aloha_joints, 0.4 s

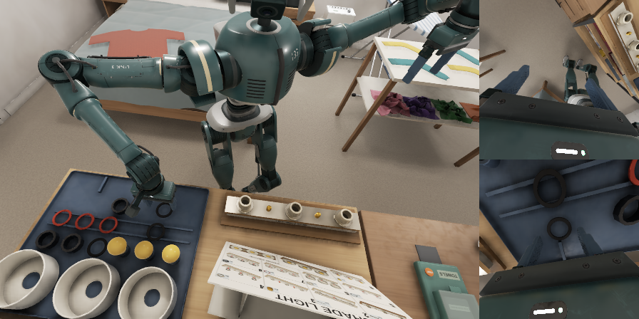R joints 59 108 -84 129 -98 66 57, 244 -439 50, 0 0 -100, -55 -83 0, 68. L joints 149 63 -112 102 -57 115 -139, 351 332 401, 0 0 -100, 0 -100 0, 110. Torso joints 435. Base. Camera 609 -397 736, -50 31 -81, 45 89 7
[2.596, 1.091, -1.948, 1.772, -0.999, 2.009, -2.419, 1.00, 1.034, 1.886, -1.461, 2.255, -1.703, 1.155, 0.993, 0.62, 0.435, 0.000, 0.000, 0.000]

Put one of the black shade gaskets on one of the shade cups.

[2.596, 1.092, -1.948, 1.773, -0.999, 2.009, -2.419, 1.00, 1.004, 1.853, -1.500, 2.235, -1.751, 1.101, 1.018, 0.62, 0.435, 0.000, 0.000, 0.000]
